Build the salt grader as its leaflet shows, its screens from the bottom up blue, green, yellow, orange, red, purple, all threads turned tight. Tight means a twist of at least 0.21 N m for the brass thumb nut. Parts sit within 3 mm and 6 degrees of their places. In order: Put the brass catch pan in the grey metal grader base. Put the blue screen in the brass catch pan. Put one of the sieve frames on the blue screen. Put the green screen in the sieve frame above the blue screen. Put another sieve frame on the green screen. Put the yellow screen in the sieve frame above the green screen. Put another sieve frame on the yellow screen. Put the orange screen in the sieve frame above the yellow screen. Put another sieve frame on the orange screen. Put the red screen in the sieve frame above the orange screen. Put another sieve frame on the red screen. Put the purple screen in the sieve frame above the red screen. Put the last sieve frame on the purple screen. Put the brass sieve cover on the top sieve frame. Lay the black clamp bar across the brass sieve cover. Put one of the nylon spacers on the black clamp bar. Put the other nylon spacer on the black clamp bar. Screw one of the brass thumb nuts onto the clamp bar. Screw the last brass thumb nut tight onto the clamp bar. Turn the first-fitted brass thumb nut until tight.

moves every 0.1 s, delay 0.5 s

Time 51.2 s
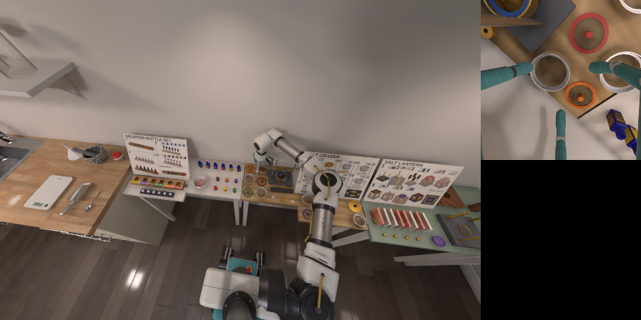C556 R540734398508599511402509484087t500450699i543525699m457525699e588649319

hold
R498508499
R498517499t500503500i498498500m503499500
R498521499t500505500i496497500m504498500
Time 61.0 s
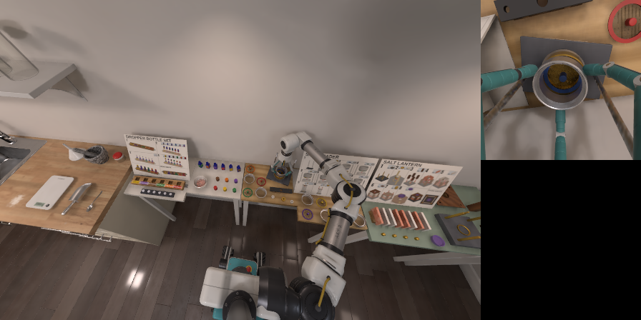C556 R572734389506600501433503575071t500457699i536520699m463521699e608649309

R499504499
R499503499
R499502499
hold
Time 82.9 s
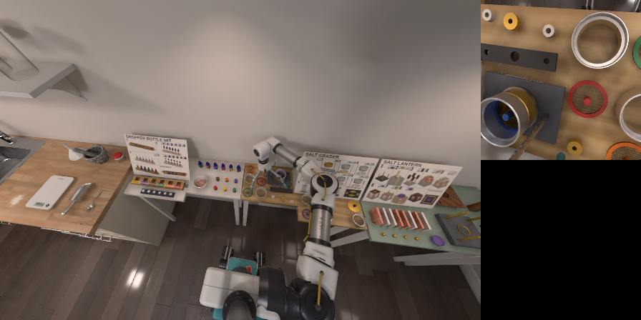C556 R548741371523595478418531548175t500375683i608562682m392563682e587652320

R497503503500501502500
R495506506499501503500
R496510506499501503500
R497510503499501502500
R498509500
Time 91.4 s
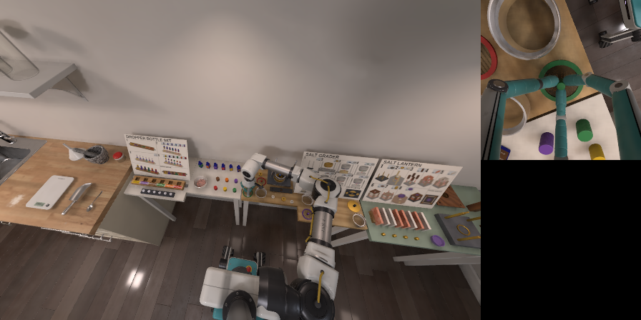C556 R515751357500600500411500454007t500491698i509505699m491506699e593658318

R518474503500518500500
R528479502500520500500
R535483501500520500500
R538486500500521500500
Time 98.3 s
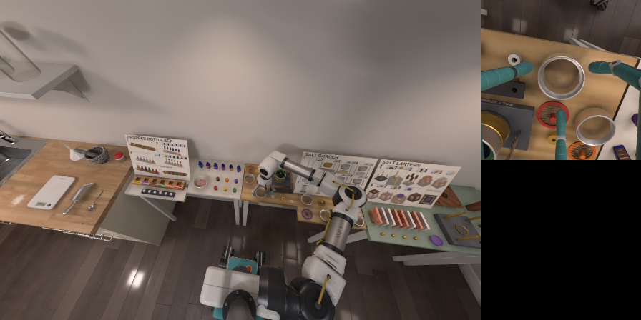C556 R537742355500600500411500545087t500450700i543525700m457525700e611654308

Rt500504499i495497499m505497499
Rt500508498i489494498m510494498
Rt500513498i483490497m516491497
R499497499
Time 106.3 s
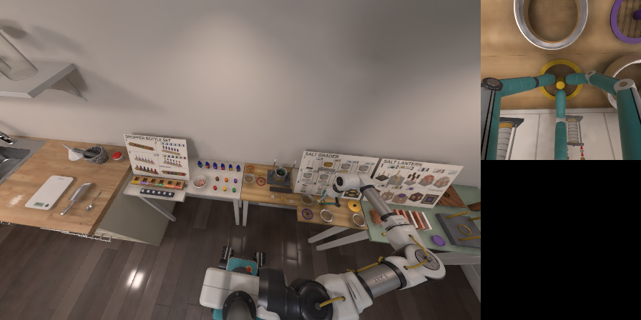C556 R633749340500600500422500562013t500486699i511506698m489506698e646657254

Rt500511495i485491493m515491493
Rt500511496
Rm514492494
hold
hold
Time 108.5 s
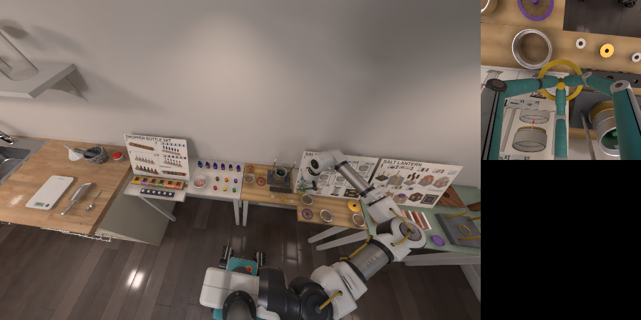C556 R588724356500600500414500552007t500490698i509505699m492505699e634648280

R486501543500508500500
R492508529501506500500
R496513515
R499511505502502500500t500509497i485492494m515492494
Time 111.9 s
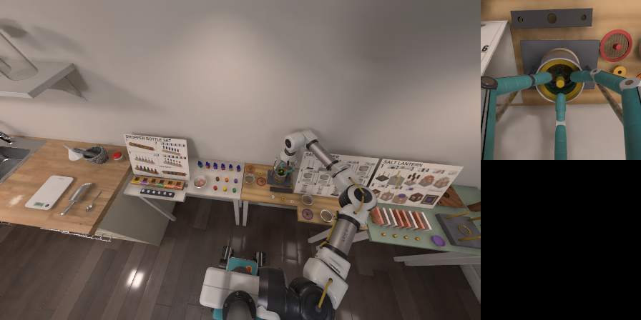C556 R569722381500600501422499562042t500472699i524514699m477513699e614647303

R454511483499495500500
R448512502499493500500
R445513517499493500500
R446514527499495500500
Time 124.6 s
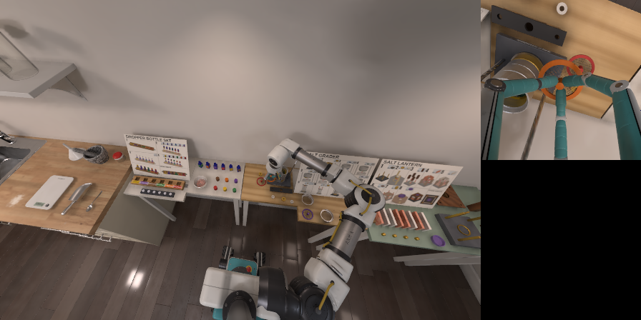C556 R553718368506598518407499538008t500489698i508504698m491505698e618641300

R513505534495507498500e478506521
R507513522497505498500
R503513510
R500507502
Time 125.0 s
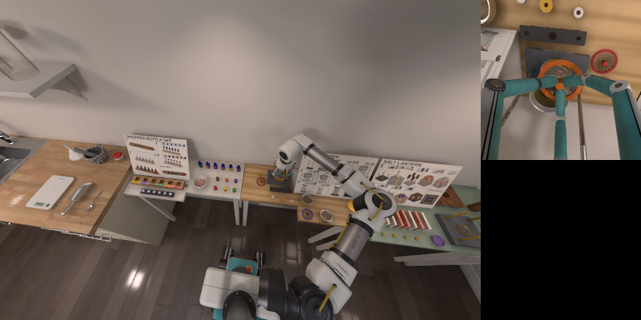C556 R567713376509599511419501558008t500489698i507504698m491505698e618639299

hold
hold
R499500499
R498501499
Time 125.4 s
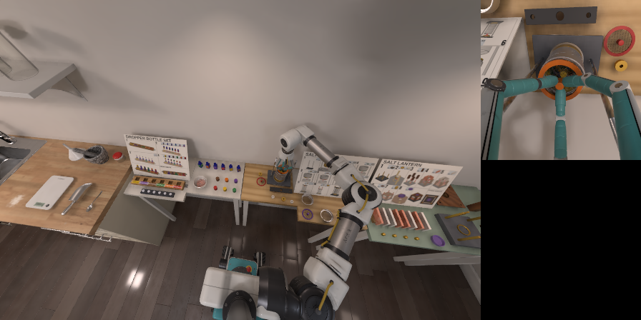C556 R570717383512599506422505563008t500489698i507504698m491505698e612641304

R497503499
R497504500
R498504500
R499504499
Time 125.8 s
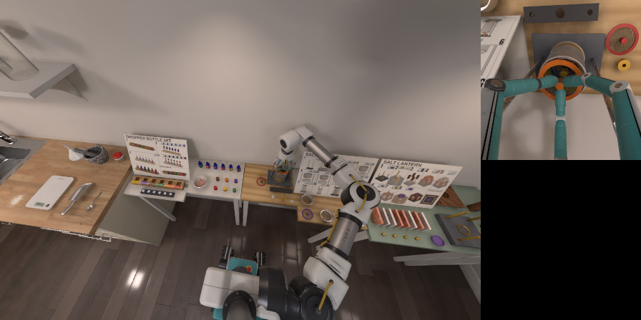C556 R570717383512599507422505563008t500489698i507504698m491505698e612641304

R499504499
R499504499
R499504499
hold
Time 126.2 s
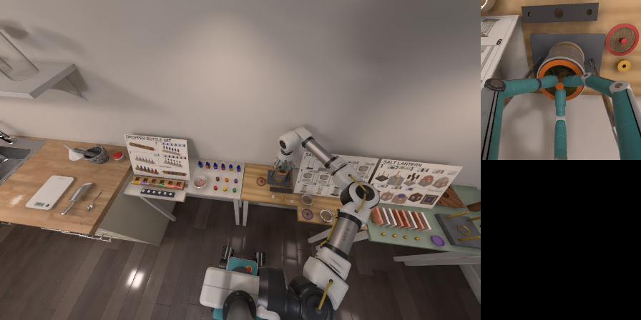C556 R570719383512599507422505563008t500489698i507504698m491505698e612642305

hold
hold
Rt500504499i495496498m505497498
Rt500500501i500500501m500500501
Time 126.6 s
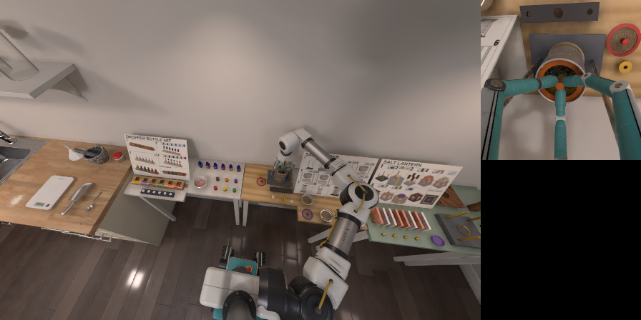C556 R570721383512599507422505563007t500489698i507504698m490505698e612643305

R499495499t500499500i501501500m499500500
R499485498500499500500t500499500i501501500m499501500
R502479491500497500500t500498499i502501499m499501499
R506479479500493500500t500497500i502501500m498501500
R513487465499488500500t500491500i510505500m492505500
R520495454498483501500t500485501i515508501m487508501
R526503448497481501500t500482501i517510501m484509501
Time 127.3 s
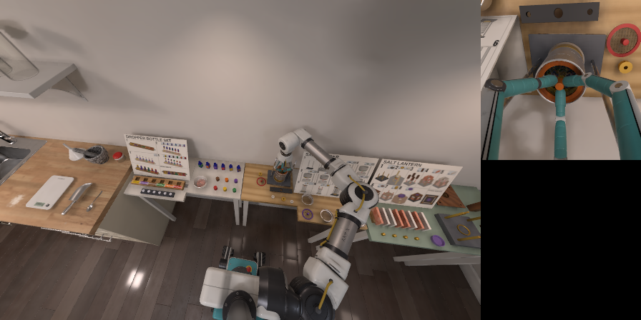C556 R570721383512599507422505563011t500487699i509505698m489506699e612643305

R531511448496482502500t500482501i517510501m484509501
R536517453496485502500t500483500i516509500m484509500
R542522461496489503500t500486500i514508500m486508500e531515455
R546525467496492503500e527514456
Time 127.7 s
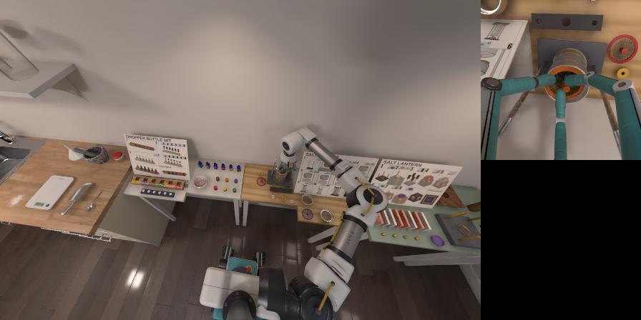C556 R574715372511599508414505551032t500476699i519511698m481511699e621641296

R548527471496494504500
R546529475496495504500m499501500
R543531478497497503500
R533531484498498502500
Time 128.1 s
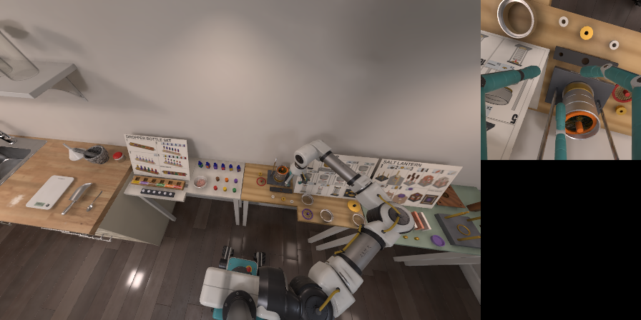C556 R587720356506600506406504533079t500453699i540523699m460523699e635645279

R519530490
R507523495499499500500
R501512498
hold
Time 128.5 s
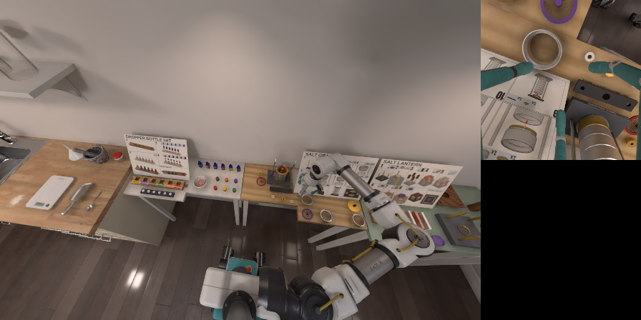C556 R604731346501600502404501526087t500450700i543525699m456525699e642650265

hold
hold
R498507499
R498516498t500503500i498499500m503499500
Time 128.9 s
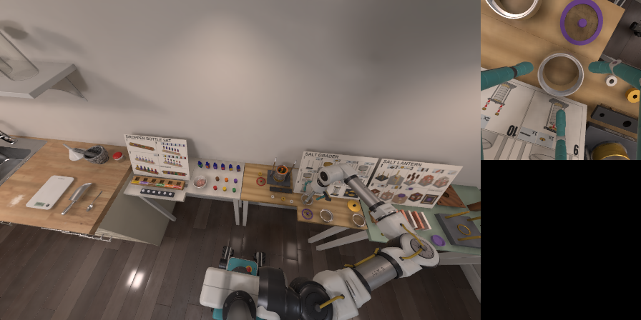C556 R609740343500600500403500525087t500450700i543525699m456525699e643654262

R499519498t500505500i496497500m504498500
R499516499t500505500i496497500m504497500
Rt500505500i496498500m504497500
R499503499t500505500i496498500m504497500
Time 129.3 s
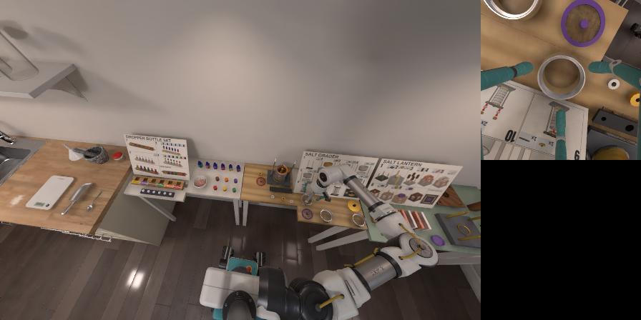C556 R609741344500600500403500525087t500450700i543525699m456525699e643654262

Rt500502500m503499500
Rt500506499i492495499m508496499
Rt500511498i486492498m514492498
R498497499t500512498i484491497m516491497
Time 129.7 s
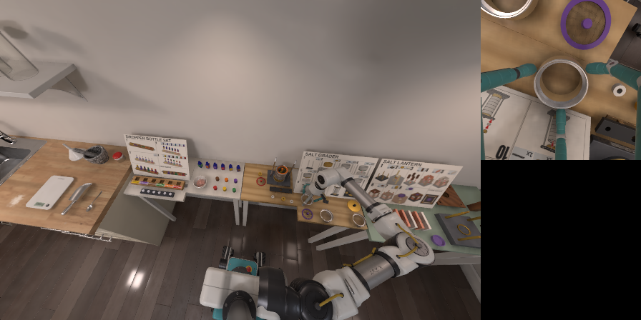C556 R609747343500600500403500525075t500457700i538522699m462522699e643656263

R495485500
R490471503500501500500e499490503
R479459508500502500500e496486510
R467455514500504500500e492483519
R458455518500505500500
R454457520500505500500
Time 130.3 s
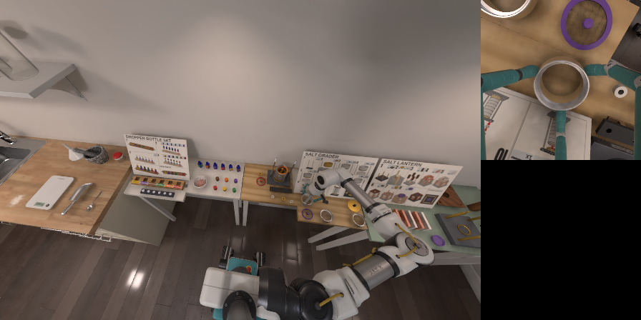C556 R609747343500600500403500525070t500459699i537521699m464521699e643656263

R453459522500506500500
R453459525500507500500
R455461529500509500500
R458464535500511500500
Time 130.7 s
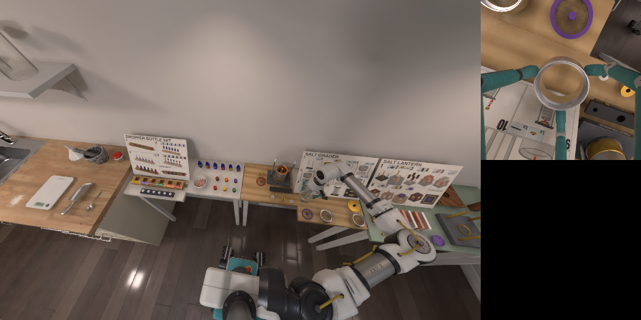C556 R601734347500600501404500528070t500459699i536521699m464521699e640650269

R464471542500514500500
R469479549500516501500e462487541
R478490550501516500500e463492537
R486500546501515500500e467499531
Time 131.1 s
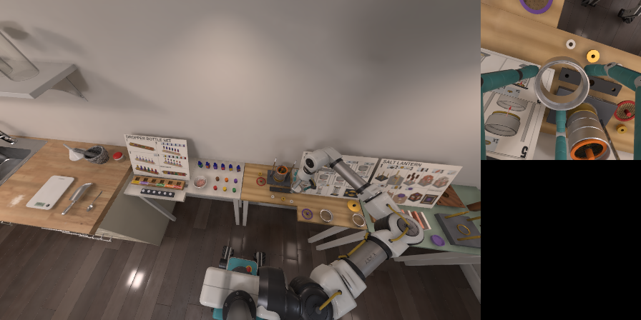C556 R584719356500600500407500536070t500459699i536521699m464521699e632644283

R494510532501510500500
R498516518501506500500
R500512507
hold
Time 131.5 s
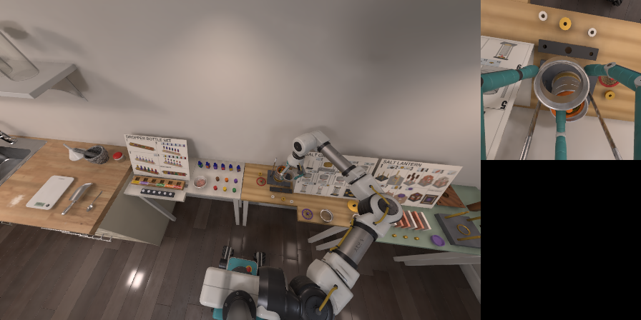C556 R571709374500600499416500554070t500459699i536521699m464521699e618639298

hold
hold
hold
R499501499
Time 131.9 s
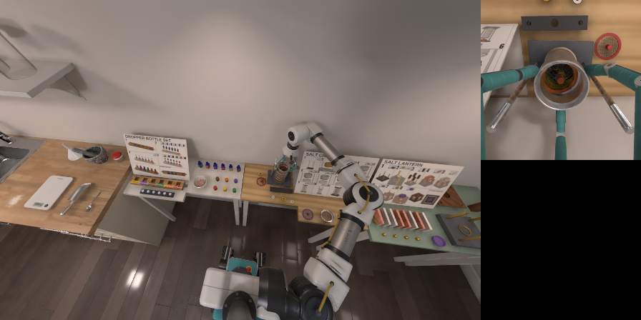C556 R570713382500600500422500562070t500459699i536521699m464521699e612640303

R499503499
R499504499
R499504499
R499504499
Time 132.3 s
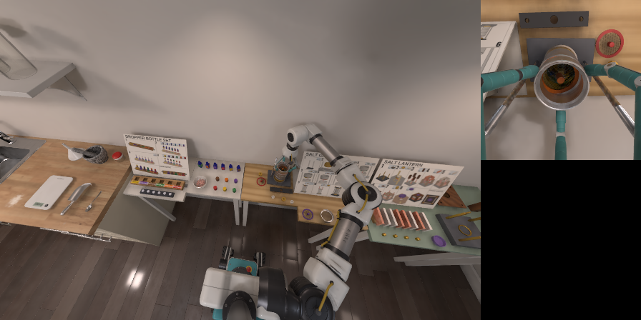C556 R570714383500600500422500562070t500459699i536521699m464521699e612641304

R499504499
hold
hold
hold
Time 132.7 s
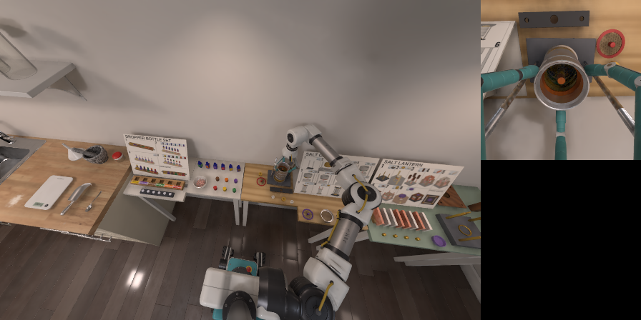C556 R570715383500600500422500562070t500459699i536521699m464521699e613641304

R499500499t500505499i492495499m508496499
Rt500499500i500500501m500500501
Ri501500500m499500500
Rt500499500i501501500m499501500
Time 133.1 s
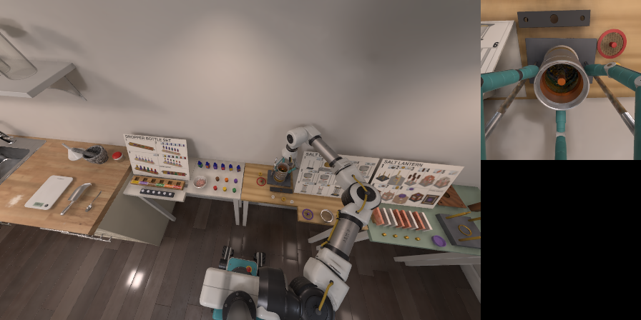C556 R570716383500600500422500562073t500458699i538522700m463522700e613642304

Rt500498500i501501499m499501499
Rt500497500i502501500m498501500
Rt500497500i502501500m498501500
hold
Rt500498500
hold
R498492498
R498481498
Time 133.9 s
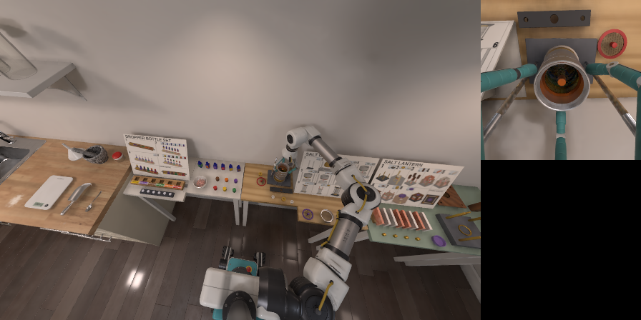C556 R570717383500600500422500562080t500454699i540524699m460523699e613642304

R496473492t500506500i495497500m505497500
R491473482t500511500i490494500m510494500
R484480467t500512500i490494500m510494500
R476489454t500511500i490494500m510494500
R470499449t500511500i490494500m510494500
R465510453500498500500t500511500i490494500m510494500
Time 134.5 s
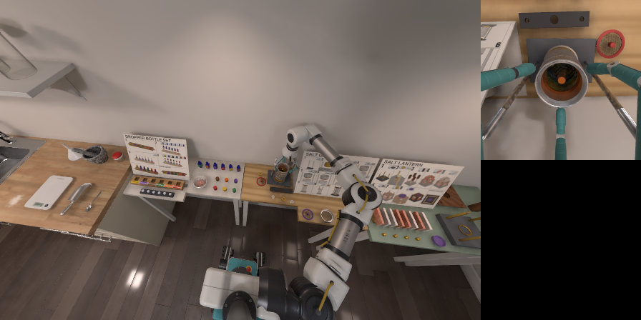C556 R570711381500600500422500562073t500457699i537522699m463521699e613640303

R462521468499497500500t500500501i499499500m502499500
R460529488499496500500t500504499i493496498m507496498
R462535509499497500500t500502500i498499500m502499500
R465538526t500504500i497498500m503499500
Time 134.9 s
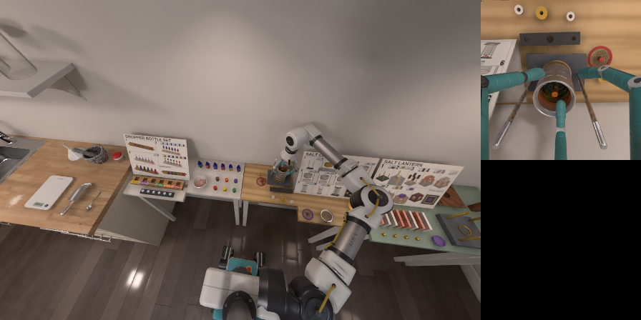C556 R561708366500600501422499562041t500473699i524514699m477513699e618637298

R470540536500501501500t500499501i501501501m499501501
R475542539500503501500t500504499i494496499m507496499
R482541533501504500500t500502500i499499500m500499500
R490537520501503500500t500504499i497498499m503498499
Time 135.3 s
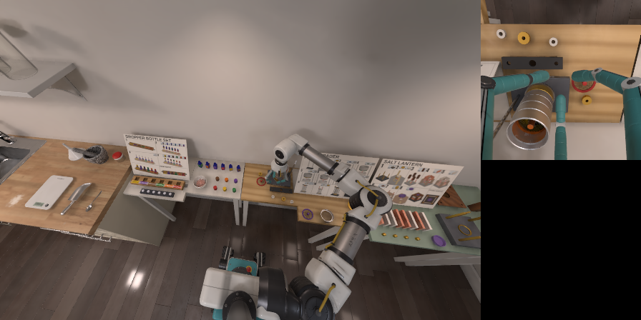C556 R548719363501600500419500559030t500477699i518511699m482510699e615640302

R496526509t500500501i502501501m497502501
R499514502501501500500
hold
hold
